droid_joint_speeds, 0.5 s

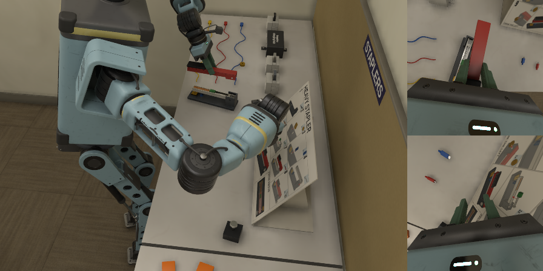R joints 80 62 -71 105 -92 85 -71, 436 -317 140, -6 18 -98, 93 36 0, 38. L joints 112 37 -110 135 -123 64 82, 378 78 182, 36 -26 -90, -44 -89 9, 27. Torso joints 484. Base. Camera 80 -1118 1087, 15 68 -72, 98 -22 0

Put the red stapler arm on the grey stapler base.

[-0.12, 0.54, -0.04, 0.18, -0.22, -0.14, 0.01, 0.66, -0.24, 0.13, -0.23, -0.21, -0.26, -0.38, -0.37, 0.84, -0.001, 0.000, 0.000, 0.000]
